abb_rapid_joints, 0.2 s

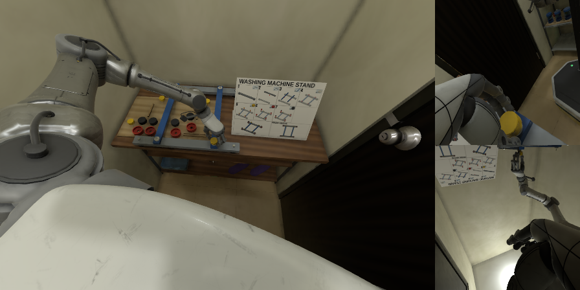R joints -58 13 -19 93 -10 101 -120, 80 -290 192, 44 -35 82, 51 85 9, 104, tips 9 -10 133, 25 112 135, 7 113 135, -11 113 131. L joints 65 62 -93 110 108 -36 -60, 500 203 80, -1 2 -100, 20 98 2, 38, tips 14 -23 134, 26 -78 135, 7 -78 135, -11 -44 71. Torso joints 855. Base. Camera 115 28 719, 49 20 -85, 38 -93 0
T_ROB_R: MoveAbsJ [-58.4,12.6,-18.5,93.5,-10.3,100.8,-120.3], vmax, fine, tool0;
T_ROB_R: g_MoveTo 103.7;
T_ROB_R: Set_thumb [8.7,-10.1,133.0];
T_ROB_R: Set_index [24.9,112.4,134.9];
T_ROB_R: Set_middle [6.5,112.8,135.3];
T_ROB_R: Set_ring [-11.4,113.2,131.3];
T_ROB_L: MoveAbsJ [64.8,62.2,-93.4,110.3,108.5,-36.0,-60.0], vmax, fine, tool0;
T_ROB_L: g_MoveTo 38.2;
T_ROB_L: Set_thumb [14.1,-23.4,133.8];
T_ROB_L: Set_index [25.5,-78.0,135.2];
T_ROB_L: Set_middle [7.0,-77.6,134.8];
T_ROB_L: Set_ring [-10.6,-43.5,71.1];
Set_torso [855.5];
Set_base [0.0,0.0,0.0];

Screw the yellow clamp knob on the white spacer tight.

T_ROB_R: MoveAbsJ [-58.5,12.6,-18.5,93.7,-10.3,100.7,-120.2], vmax, fine, tool0;
T_ROB_R: Set_thumb [8.8,-9.9,133.1];
T_ROB_R: Set_index [24.9,112.2,134.9];
T_ROB_R: Set_middle [6.5,112.7,135.4];
T_ROB_R: Set_ring [-11.4,113.0,131.4];
T_ROB_L: MoveAbsJ [66.7,65.5,-102.8,117.0,84.8,-19.7,-26.2], vmax, fine, tool0;
T_ROB_L: g_MoveTo 37.9;
T_ROB_L: Set_thumb [14.0,-23.6,133.8];
T_ROB_L: Set_middle [7.0,-78.0,135.2];
T_ROB_L: Set_ring [-10.6,-43.4,70.9];
Set_torso [854.5];
Set_base [-0.1,0.0,0.0];
